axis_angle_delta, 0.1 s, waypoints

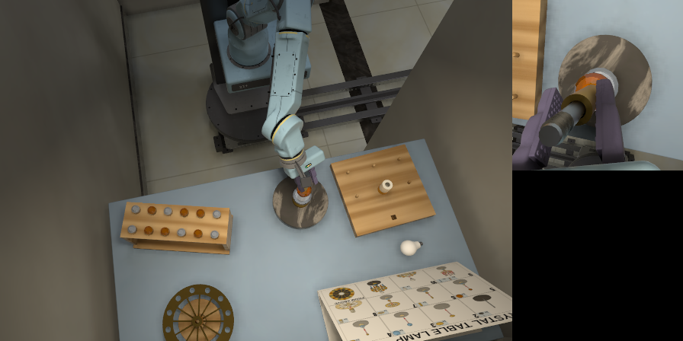R 697 24 943, 55 19 -81, 33 -94 0, 32. Base. Camera 996 -148 1947, -35 6 -94, 21 98 -2

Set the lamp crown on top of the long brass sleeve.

position: 0.0 0.0 0.0; rotation: 0.15 0.06 0.99 0.5; gripper: 3.2
base: 0.0 0.0 0.0
